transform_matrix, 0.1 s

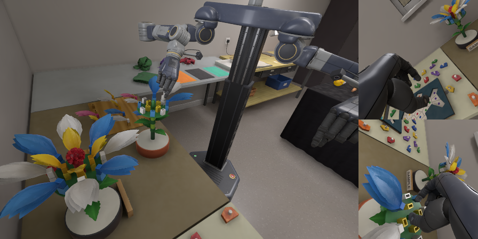R 476 -141 303, 17 -21 -96, 81 59 2, 13, tips 15 27 124, 15 67 125, 6 43 74, -10 40 66, -21 39 59. L 522 379 366, 31 -15 -94, -84 41 -35, 19, tips 15 -23 125, 15 -71 126, 7 -44 75, -10 -40 66, -21 -39 59. Base. Camera 1002 255 625, -70 -43 -57, -57 82 9
right matrix: -0.565 0.806 0.173 0.476 0.779 0.591 -0.209 -0.141 -0.271 0.016 -0.962 0.303; gripper: 0.013; thumb: 0.015 0.027 0.124; index: 0.015 0.067 0.125; middle: 0.006 0.043 0.074; ring: -0.010 0.040 0.066; little: -0.021 0.039 0.059
left matrix: -0.435 -0.845 0.311 0.522 -0.900 0.408 -0.152 0.379 0.001 -0.346 -0.938 0.366; gripper: 0.019; thumb: 0.015 -0.023 0.125; index: 0.015 -0.071 0.126; middle: 0.007 -0.044 0.075; ring: -0.010 -0.040 0.066; little: -0.021 -0.039 0.059
base: 0.000 0.000 0.000

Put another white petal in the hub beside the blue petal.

right matrix: -0.474 0.868 0.147 0.476 0.838 0.496 -0.228 -0.145 -0.271 0.015 -0.963 0.334; gripper: 0.014; thumb: 0.015 0.026 0.124; middle: 0.006 0.044 0.075; ring: -0.010 0.040 0.065; little: -0.021 0.039 0.060
left matrix: -0.436 -0.845 0.312 0.522 -0.900 0.408 -0.152 0.379 0.002 -0.347 -0.938 0.366; index: 0.015 -0.070 0.126
